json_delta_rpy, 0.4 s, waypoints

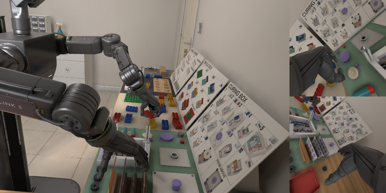R 519 -485 166, 0 0 -100, 87 49 0, 81, tips 13 -10 103, 18 89 104, 3 90 105, -11 90 102, -24 88 86. L 594 -63 93, -1 0 -100, -100 -6 1, 13, tips 15 -21 91, 14 -57 92, 6 -37 62, -8 -34 55, -18 -33 50. Base. Camera 558 -903 515, 0 93 -36, 100 3 8

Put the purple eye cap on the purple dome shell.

{"right": {"position": {"x": -0.1, "y": 0.2, "z": 0.1}, "thumb": {"thumb_x": -0.1, "thumb_y": 0.1, "thumb_z": 0.0}}, "left": {"position": {"x": 6.4, "y": -34.6, "z": -25.4}, "rotation": {"roll": -0.3, "pitch": -0.4, "yaw": -1.4}, "grip": 0.17, "thumb": {"thumb_x": 0.1, "thumb_y": 0.2, "thumb_z": 0.4}, "middle": {"middle_x": 0.0, "middle_y": 0.0, "middle_z": -0.4}, "ring": {"ring_x": 0.0, "ring_y": -0.1, "ring_z": -0.1}, "little": {"little_x": 0.5, "little_y": 0.1, "little_z": -0.6}}, "base": {"forward": 0.0, "left": -0.1, "turn_left": 0.0}}
